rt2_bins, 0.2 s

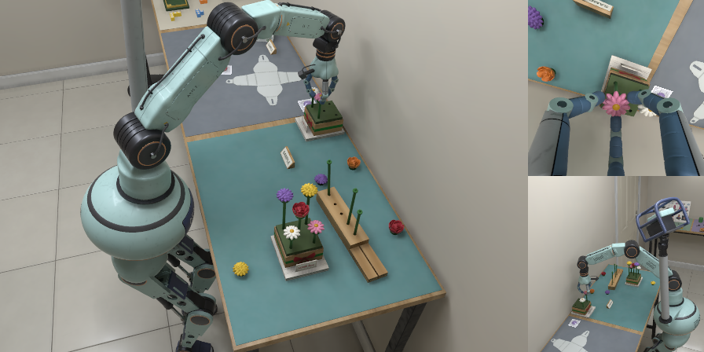R 489 349 1021, -1 0 -100, -8 100 0, 37, tips 0 -27 146, 23 13 146, -23 13 146. Base. Camera 316 -913 1944, -1 69 -72, 100 1 -1

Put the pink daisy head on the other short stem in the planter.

0 128 128 118 128 128 128 215 128 128 128 128 128 128 128 128 128 128 128 128
